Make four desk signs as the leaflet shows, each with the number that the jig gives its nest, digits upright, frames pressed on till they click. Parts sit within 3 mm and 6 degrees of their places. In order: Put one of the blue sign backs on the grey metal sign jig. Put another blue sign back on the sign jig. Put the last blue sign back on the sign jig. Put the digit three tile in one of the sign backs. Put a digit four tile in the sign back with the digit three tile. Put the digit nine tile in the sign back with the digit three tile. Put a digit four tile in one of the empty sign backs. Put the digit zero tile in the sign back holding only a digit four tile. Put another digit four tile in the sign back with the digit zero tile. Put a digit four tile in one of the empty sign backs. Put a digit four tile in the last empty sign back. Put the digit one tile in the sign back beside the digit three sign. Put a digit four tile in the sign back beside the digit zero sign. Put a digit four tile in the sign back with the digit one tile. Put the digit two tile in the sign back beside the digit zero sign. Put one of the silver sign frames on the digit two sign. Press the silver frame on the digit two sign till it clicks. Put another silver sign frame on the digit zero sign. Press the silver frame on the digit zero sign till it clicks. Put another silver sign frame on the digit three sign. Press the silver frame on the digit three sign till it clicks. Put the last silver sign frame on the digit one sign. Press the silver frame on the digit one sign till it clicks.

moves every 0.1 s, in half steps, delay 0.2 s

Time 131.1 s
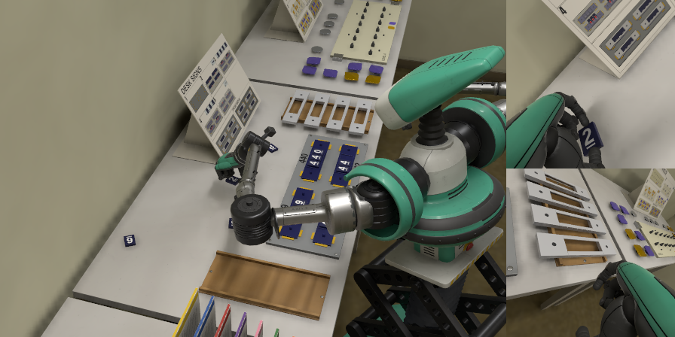C539 R622799691500600501452499588037t515511613i515582614m506544574r490540566l479539560e712736635 L485802616504600501582497442021t517478607i517430608m507455563r490457556l478458551e498749516

L631498573502520497500e510510588
L628498574502522497500e516510591
L628498574500522496500e523508595
R500500500 L628500574500522496500e531508597
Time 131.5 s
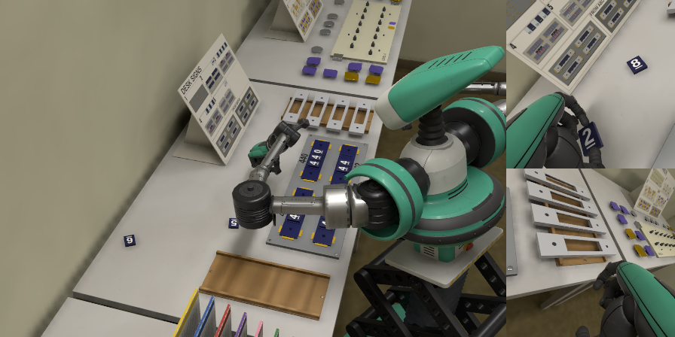C539 R622799691500600501452499588037t515511613i515582614m506544574r490540566l479539560e712737635 L514802632507600501571496430021t517478607i517430608m507455563r490457556l478458551e500752536

L628498574502520497500e540506598
L624498569502520497500e547506593
L617498565502518497500e551506586
L601498556502518497500e549504573
